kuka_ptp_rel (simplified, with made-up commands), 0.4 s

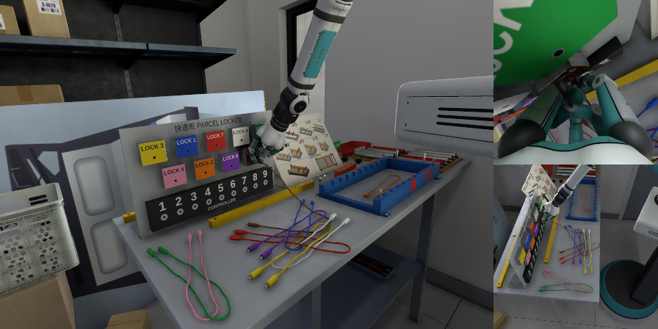R joints -17 52 95 100 12 81, 714 256 159, 48 36 -80, -79 -23 -57, 21, tips 0 14 125, 12 3 145, -14 -19 79, 11 -14 102, -12 4 144. Torso joints 826. Base. Camera -134 502 386, 94 -23 -27, -25 -97 -7

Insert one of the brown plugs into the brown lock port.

PTP_REL {A1 -0.09, A2 -0.25, A3 -0.29, A4 -2.51, A5 -0.14, A6 2.63}
GRIP(30.7)
